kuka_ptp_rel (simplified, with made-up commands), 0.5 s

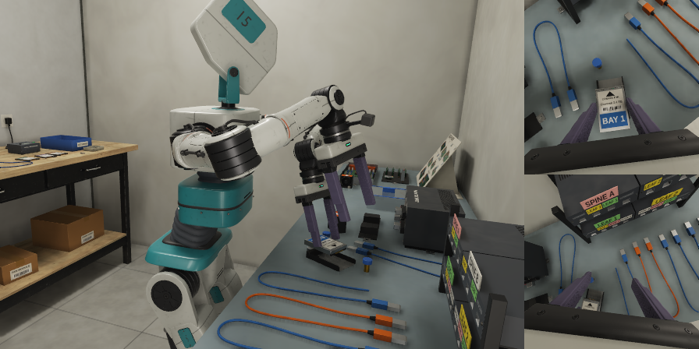R joints 101 56 -77 117 -92 97 95, 467 -241 209, 34 -1 -94, -54 -82 -19, 94. L joints 102 6 -104 109 78 -69 -109, 395 -78 60, 29 -16 -94, -58 -81 -4, 69. Torso joints 357. Base. Camera 438 -1158 478, -21 95 -22, 97 22 4

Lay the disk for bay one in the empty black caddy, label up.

R: PTP_REL {A1 0.01, A2 -0.05, A3 -0.01, A4 -0.02, A5 -0.01, A6 0.01, A7 0.03}
L: PTP_REL {A1 -1.73, A2 -4.35, A3 -1.20, A4 -7.67, A5 -0.26, A6 -0.12, A7 -3.57}
L: GRIP(59.1)
